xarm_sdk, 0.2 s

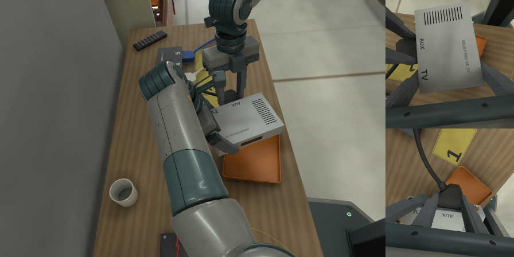R 538 -276 171, -6 13 -99, -88 -47 0, 47. L 555 -177 161, -42 -22 -88, -47 88 0, 121. Camera 552 171 712, 13 -53 -84, -99 -12 -7
right.set_servo_cartesian([538.4, -275.9, 170.9, -179.7, 8.0, -62.0])
right.set_gripper_position(312)
left.set_servo_cartesian([555.4, -177.1, 161.3, -179.8, -28.2, -152.3])
left.set_gripper_position(803)

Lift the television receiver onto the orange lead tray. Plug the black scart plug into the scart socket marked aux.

right.set_servo_cartesian([538.0, -276.8, 170.7, -179.6, 7.6, -62.0])
right.set_gripper_position(385)
left.set_servo_cartesian([554.5, -175.5, 162.5, -180.2, -28.5, -153.0])
left.set_gripper_position(736)
